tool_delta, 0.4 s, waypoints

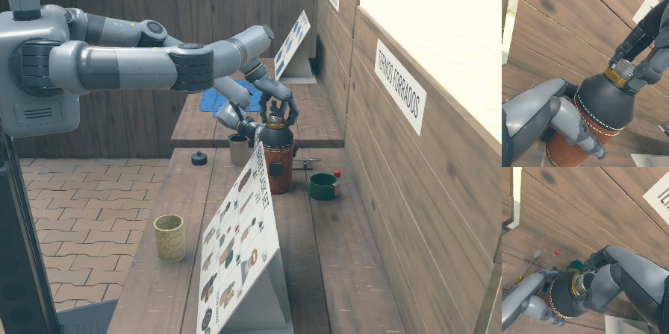R 70 533 1330, -2 100 1, 97 2 -24, 50, tips 16 11 123, 26 77 124, 6 79 124, -14 42 56. L 67 638 1336, 19 37 -91, -98 0 -20, 96, tips 17 12 122, 29 -105 124, 6 -100 126, -17 -97 122. Base. Camera 750, 0 46 89, 100 1 0

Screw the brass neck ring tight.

R498500506500501595485t504531494i499485497m500484496r500500500 L500500500500500500487t502466504i502514504m499512500r497503500 B500500500
